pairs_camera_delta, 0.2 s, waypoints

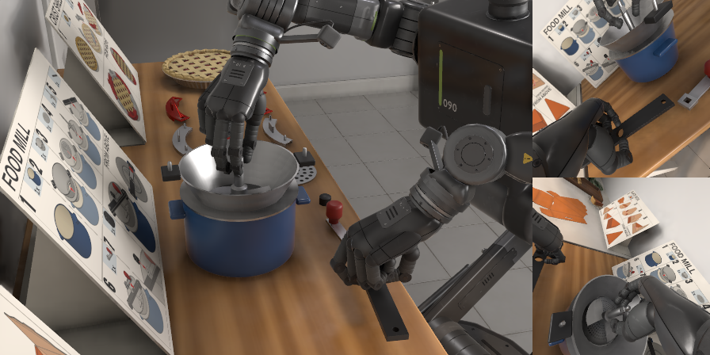R -37 -24 885, -4 88 46, -42 41 -81, 26, tips 15 26 124, 23 68 125, 6 67 125, -10 40 65, -21 39 58. L 138 142 821, 0 87 49, 99 -5 9, 11, tips 18 -28 106, 17 -65 108, 6 -43 68, -10 -40 61, -21 -40 54. Base. Camera 556, 0 -87 -49

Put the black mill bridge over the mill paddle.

R: position x=+0 y=+0 z=+0 grip=-1 thumb thumb_x=+0 thumb_y=+0 thumb_z=+0 index index_x=+0 index_y=+0 index_z=+0 middle middle_x=+0 middle_y=+0 middle_z=+0 ring ring_x=+0 ring_y=+0 ring_z=+0 little little_x=+0 little_y=+0 little_z=+0 | L: position x=-9 y=-31 z=-11 rotation rx=+0.1 ry=+8.3 rz=+4.6 grip=-11 thumb thumb_x=+0 thumb_y=-4 thumb_z=-2 index index_x=+1 index_y=+7 index_z=-3 middle middle_x=+0 middle_y=+0 middle_z=-2 ring ring_x=+0 ring_y=-1 ring_z=-3 little little_x=+0 little_y=+0 little_z=-2 | base forward=+0 left=+0 turn_left=+0.0
